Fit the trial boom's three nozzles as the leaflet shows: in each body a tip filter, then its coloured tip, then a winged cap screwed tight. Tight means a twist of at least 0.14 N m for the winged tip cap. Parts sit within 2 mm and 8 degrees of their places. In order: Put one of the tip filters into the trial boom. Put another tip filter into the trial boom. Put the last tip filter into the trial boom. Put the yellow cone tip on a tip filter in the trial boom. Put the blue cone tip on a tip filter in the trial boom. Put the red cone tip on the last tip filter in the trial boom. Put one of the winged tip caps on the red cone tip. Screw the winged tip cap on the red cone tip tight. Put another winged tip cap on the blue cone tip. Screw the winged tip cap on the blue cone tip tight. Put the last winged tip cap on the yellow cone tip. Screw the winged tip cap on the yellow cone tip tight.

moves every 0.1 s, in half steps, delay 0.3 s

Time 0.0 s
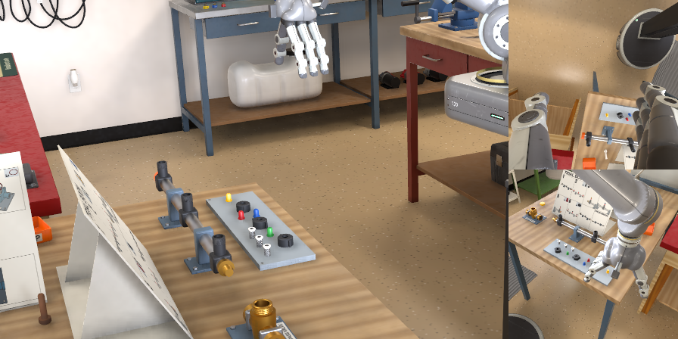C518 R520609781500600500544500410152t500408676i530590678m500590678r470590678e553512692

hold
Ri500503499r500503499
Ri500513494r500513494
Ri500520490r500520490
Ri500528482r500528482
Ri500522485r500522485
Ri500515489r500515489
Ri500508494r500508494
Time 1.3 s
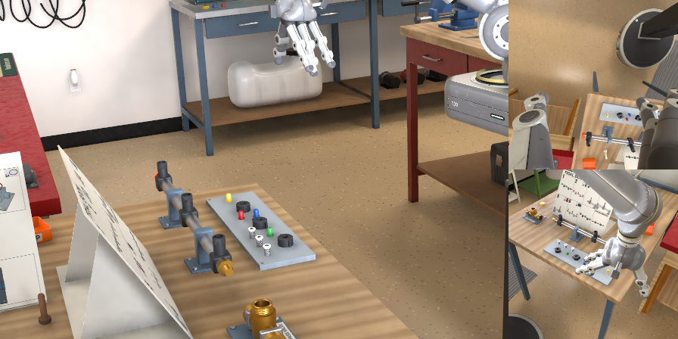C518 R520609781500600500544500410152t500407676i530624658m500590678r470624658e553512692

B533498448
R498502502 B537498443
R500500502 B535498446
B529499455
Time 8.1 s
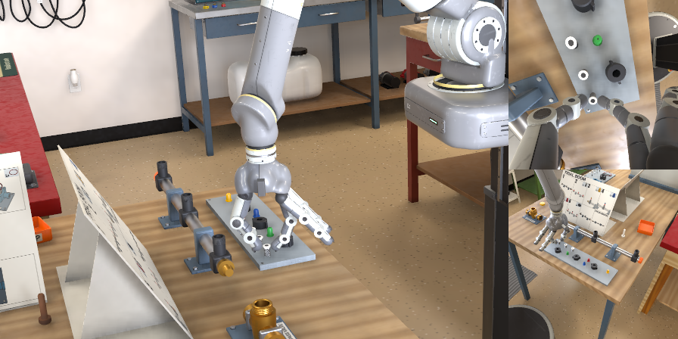C518 R496673650499600500600501495015t500479676i530622660m500517678r470624657e531513635

R500502500i500497502r500493506
Rt500505498i500496504m500492497r500493506
Ri500496503m500493498r500493506
R500496500i500498501r500492506
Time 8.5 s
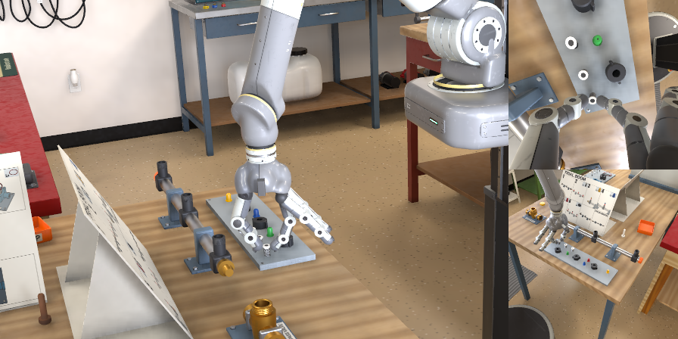C518 R496673650499600500600501495012t500480676i530621661m500515678r470624658e531513635

R500490500i500497502
R499480496500498500500t500504499i500495503r500497502
R494466491500496500500i500494504r500497502
R485456483500494500500
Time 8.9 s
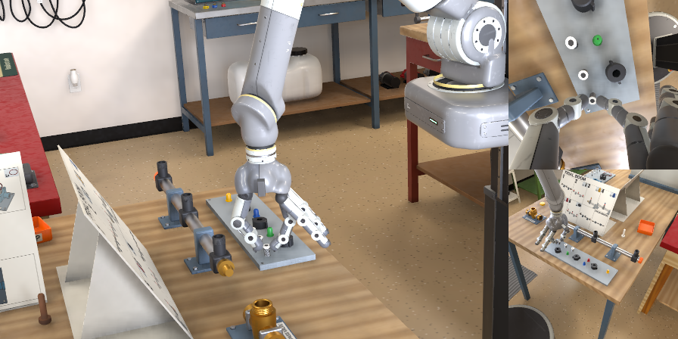C518 R496673650499600500600501495011t500480676i530615665m500515678r470614666e532512635

R476450468500492498500i500495503r500497502e534478475
R467444455502490500500e537480471
R462442448502486500500e537484469
R459442443500484500500
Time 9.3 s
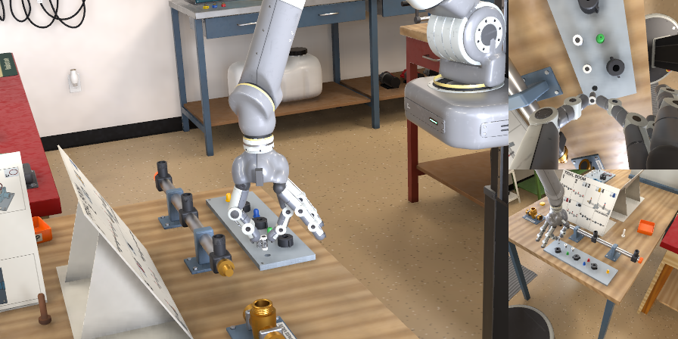C518 R493665647499600499600501498012t500480676i530609669m500515678r470611668e539508632

R457444441500486500500
R457448441500486500500
R459456444500484500500
R462466450500486500500
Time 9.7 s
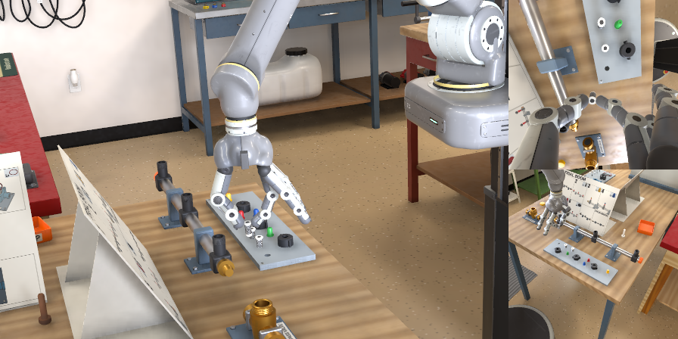C518 R485652635499600500600501509012t500480676i530606670m500515678r470609669e546504626

R468476459500488500500
R478488471500490500500
R488500482500494500500
R494504491500496500500
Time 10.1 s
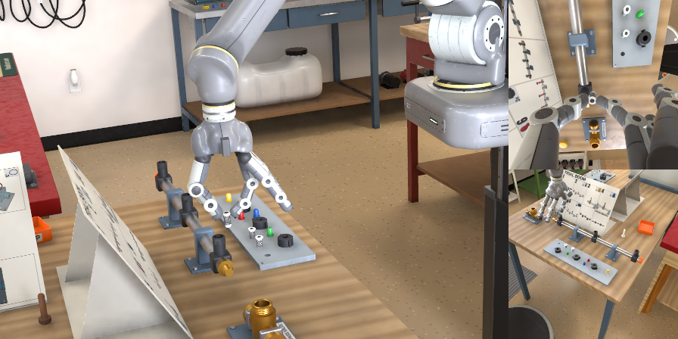C518 R477643623500600500598500520012t500480676i530606670m500515678r470609669e548505622

R498504498
hold
R500500500498500500500
hold
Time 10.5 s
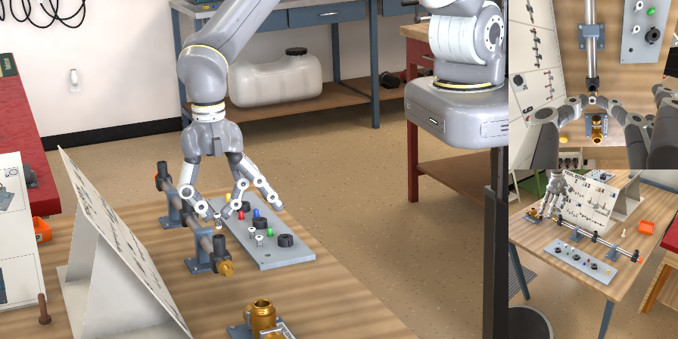C518 R474642619500600501597500524012t500480676i530606670m500515678r470609669e547507621

hold
R499508504
R499516506
R499522506
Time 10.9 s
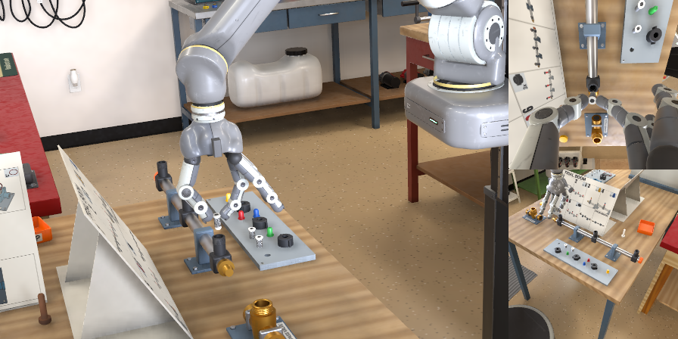C518 R474642619500600500597500524012t500480676i530606670m500515678r470609669e547506621

R499524504
R500524502
R500520500
R500516500
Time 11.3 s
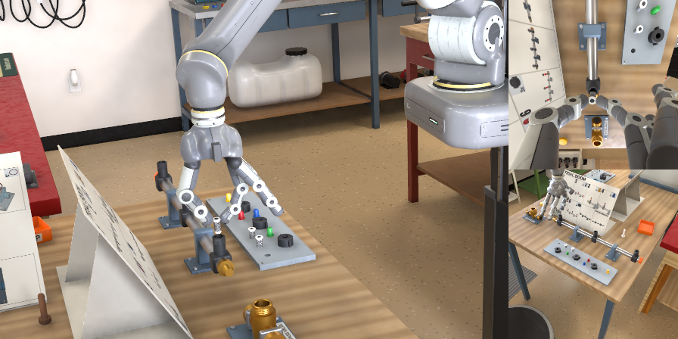C518 R474646620500600500597500524012t500480676i530606670m500515678r470609669e544509621

R500514500
R500510502
R500506500
R502504500
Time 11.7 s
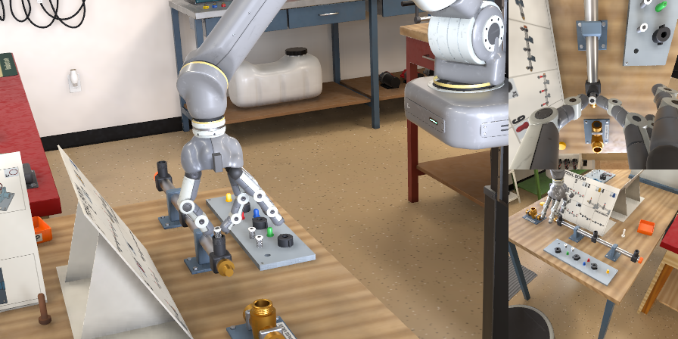C518 R474650620500600500597500524012t500480676i530606670m500515678r470609669e543511620

hold
R500502500
hold
Rt500504499m500496499r500499500
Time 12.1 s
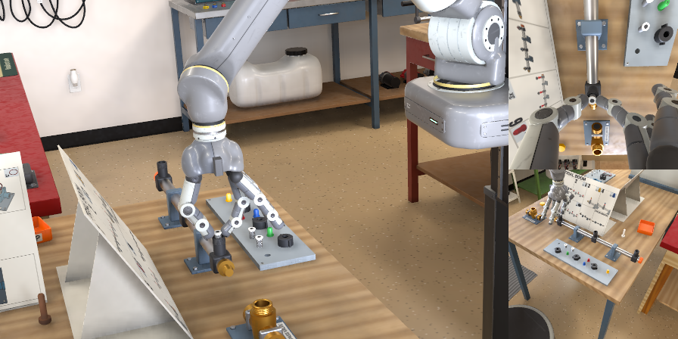C518 R474652620500600500597500524011t500480676i530606670m500515678r470609669e542511620

Rt500501500m500498500
Rt500499500m500501500r500501500
Rt500498500m500502500
Rt500496500m500504500
Rt500495500m500504500
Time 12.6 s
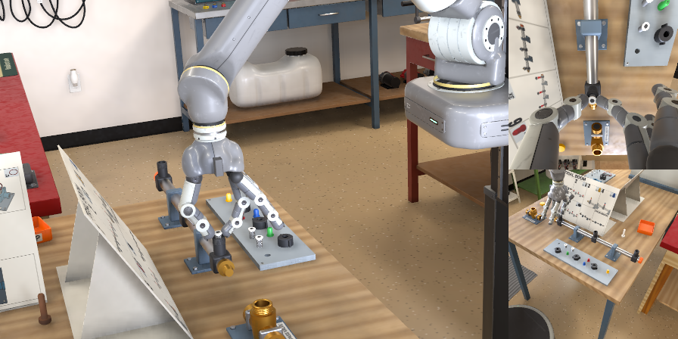C518 R474652620500600500597500524012t500479676i530606670m500515679r470608669e542511620

Rt500496500i500509494m500507500r500505496
Rt500499500i500513491m500504500
Ri500514490r500506496
Ri500511492r500513489
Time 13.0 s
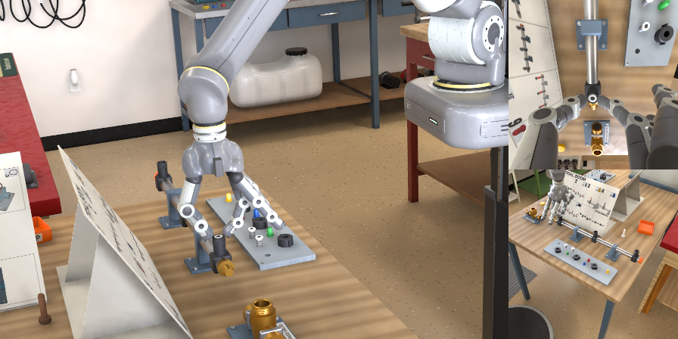C518 R474652620500600500597500524020t500475676i530606670m500519678r470610669e542511620

R500498500r500512490
R500492500i500504497r500507494
R500486502r500504496
R504478509500498500500i500501499
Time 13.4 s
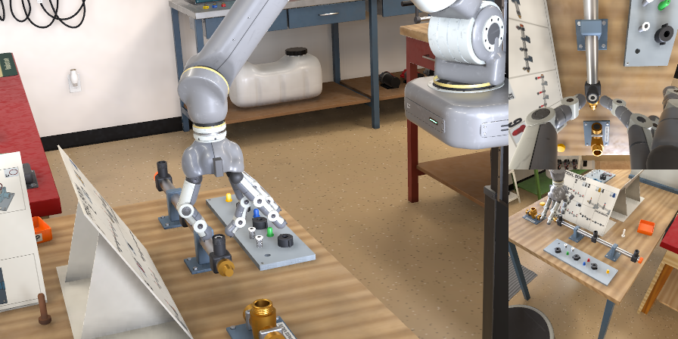C518 R474652620500600500597500524024t500475676i530622659m500522678r470618663e542511620

R510476523500494500500r500502498
R521490545500490500500
R528510566500488500500i500502498
R535526579500486500500
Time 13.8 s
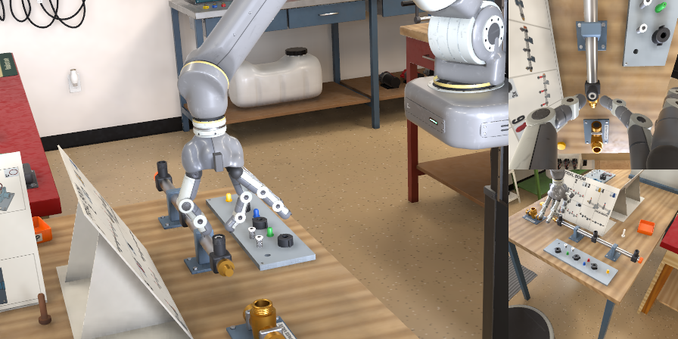C518 R474648622500600500597500526024t500475676i530623658m500522678r470624658e544508622

R536532583500484500500
R538536584502484500500
R538540583502482500500e472500556
R534540575500482498500
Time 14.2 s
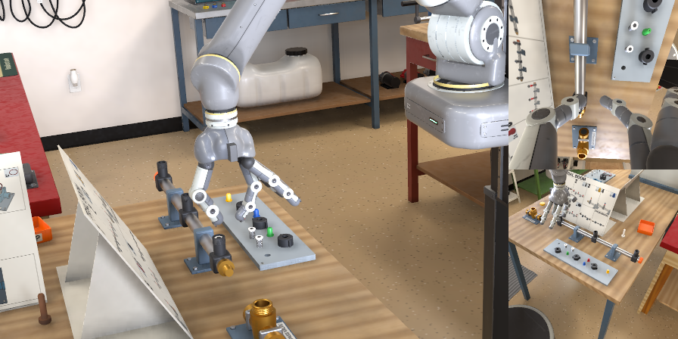C518 R481651637499600500594501535024t500475676i530623659m500522678r470625657e542505631

R528538566500484498500
R524536551500486500500
R517532538500488500500
R510524523500490500500
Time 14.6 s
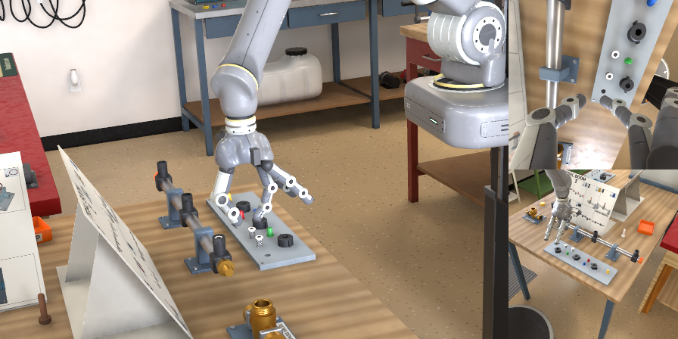C518 R488660654500600500588500548024t500475676i530623659m500522678r470625657e536506643

R504516511500494500500
R503508504
hold
hold
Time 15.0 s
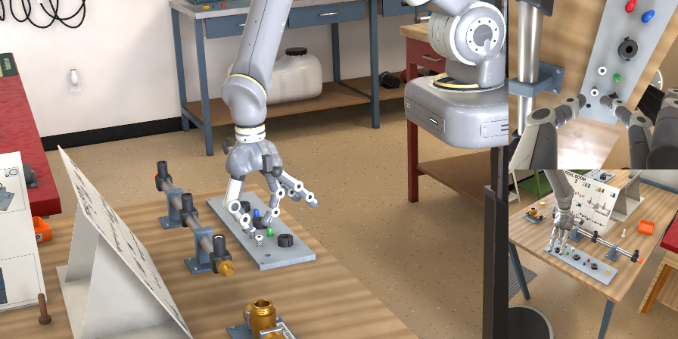C518 R491666661500600500583500555024t500475676i530623659m500522678r470625657e531508649

hold
R500510500
R500520500
R498524500
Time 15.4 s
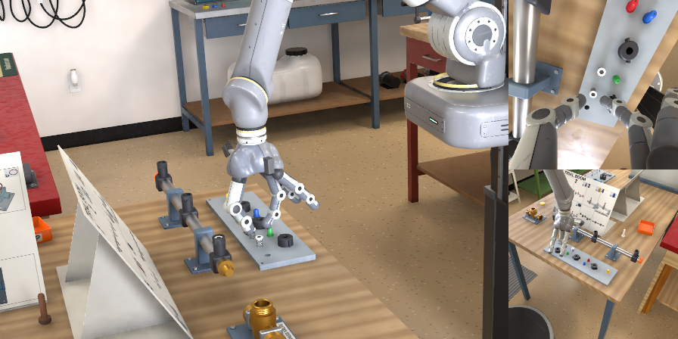C518 R492667662500600500583500556024t500475676i530623659m500522678r470625657e531508649

R498522502
R502518502
R500510500
hold
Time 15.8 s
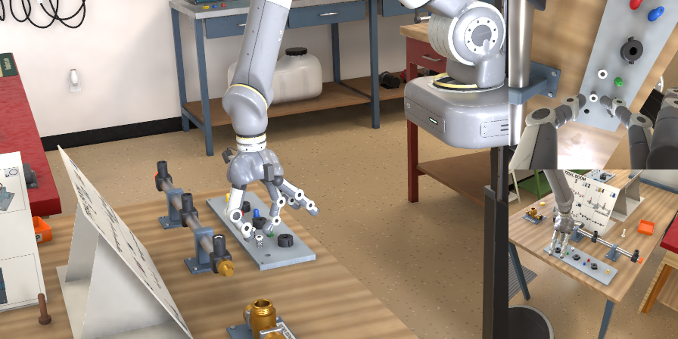C518 R491672662500600500583500556024t500475676i530623659m500522678r470625657e528512650

hold
R500500500
hold
Rt500505500i500502498m500495500
Rt500506500m500494500
R502502500t500506500m500494500
Rt500506500m500494500
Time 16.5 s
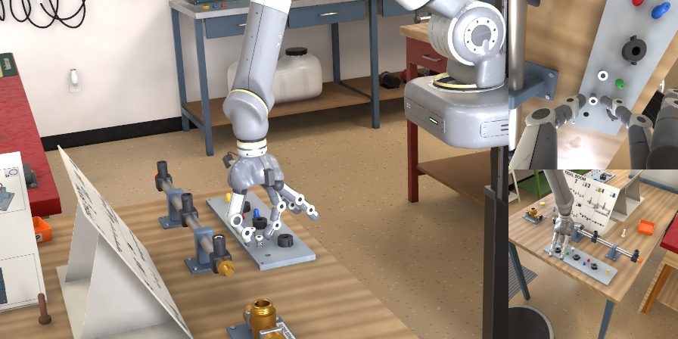C518 R491673662500600500583500556023t500475676i530623659m500522678r470625657e527513650

R500500500t500501499m500498499
Rt500503498i500501499m500494497r500498502
Rt500504498i500498502m500492497r500494505
Ri500496504r500493506
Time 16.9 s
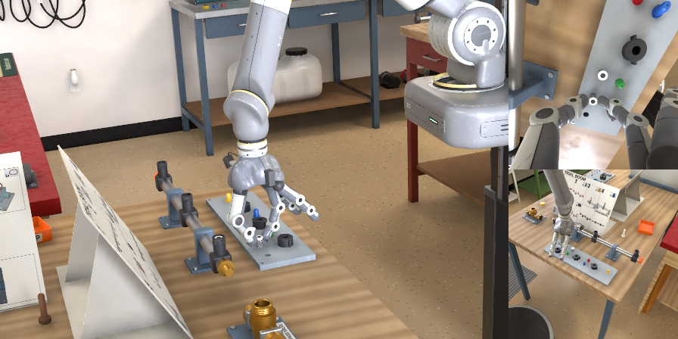C518 R492673662500600500583500556013t500481677i530622659m500517679r470625657e527513650

Ri500495504r500492506
R500492500i500495503r500492506
R500484500i500496503r500492506
R492472503i500495504r500493505
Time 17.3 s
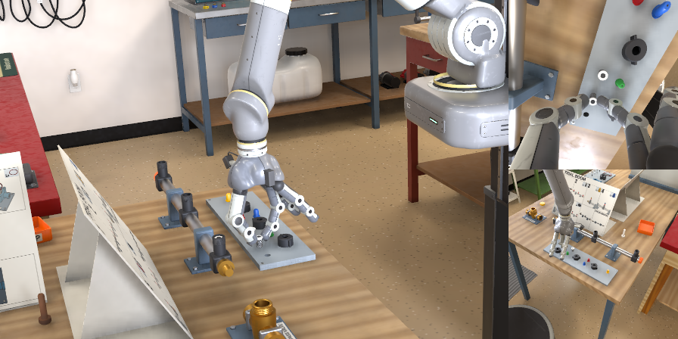C518 R492673662500600500583500556012t500481676i530618663m500516678r470619661e527513650

R483462507i500493505r500493505
R466456516500498500500i500496503r500494504
R450452526i500501499
R437450532i500501499
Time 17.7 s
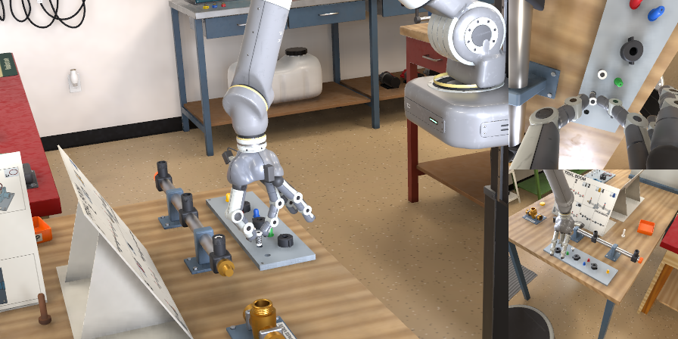C518 R490669662500600500583500556012t500481676i530614666m500516678r470610668e530509649

R431450533
R427450536i500498501
R428452538i500497502
R431456535
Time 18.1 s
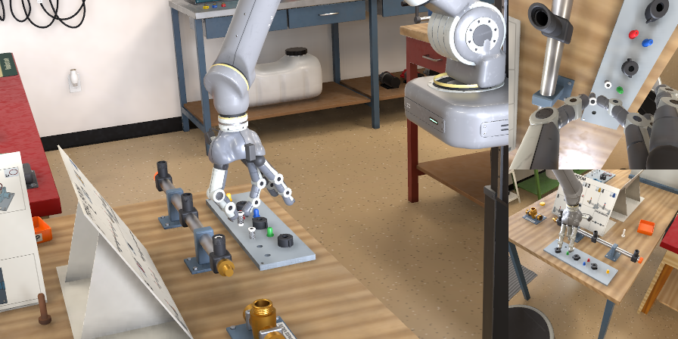C518 R479658668500600500583500556012t500481676i530611668m500516678r470606671e532507650

R437460532i500497502e487510519
R448468526
R461476519
R474484513
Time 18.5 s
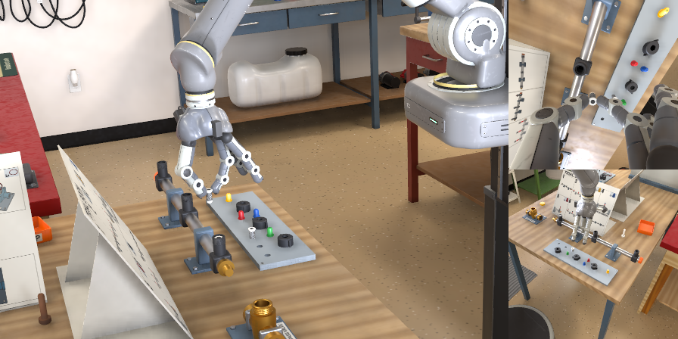C518 R463647676500600500583500556012t500481676i530608670m500516678r470606671e529510653

R485490507
R492496503
hold
hold
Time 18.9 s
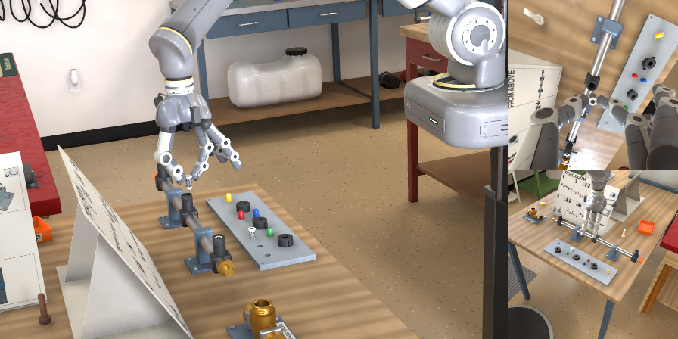C518 R455643679500600500583500556012t500481676i530607670m500516678r470606671e527511654

R499508504
R497516507
R497522507
R499524504
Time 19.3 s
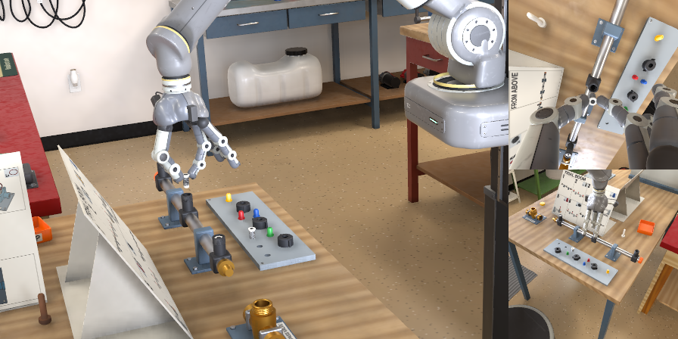C518 R454642680500600500583500556012t500481676i530607671m500516678r470606671e527512655

R500524502
R500520500
R500518500
R500514500
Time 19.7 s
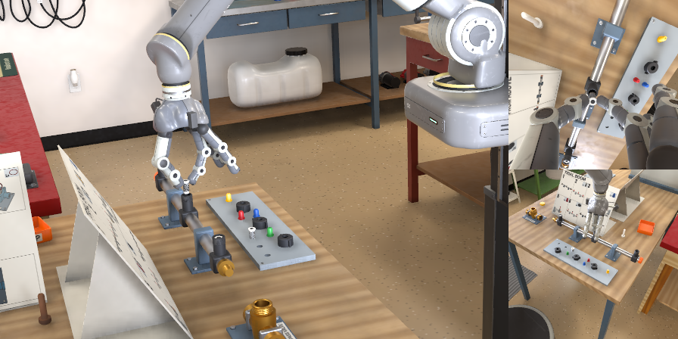C518 R454648681500600500583500556012t500481676i530607671m500516678r470606671e524515655

R500510500
R500506500
hold
hold
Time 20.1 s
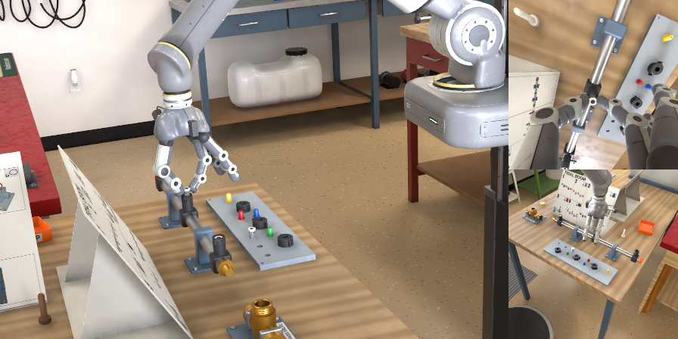C518 R454651681500600500583500556012t500481676i530607671m500516678r470606671e523516655

R500500500
hold
Rt500503499m500495498
Rt500501500m500498500
Rt500499500m500501500
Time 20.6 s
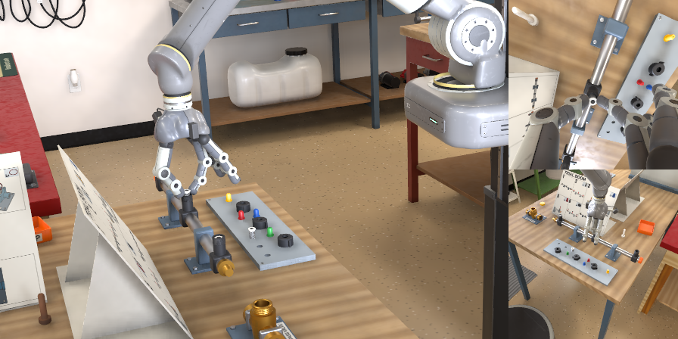C518 R454652681500600500583500556012t500481676i530607671m500516678r470606671e523517655

Rt500498500m500502500
Rt500496500m500503500
Rt500495500m500504500
Rt500496500i500502499m500505500r500502499
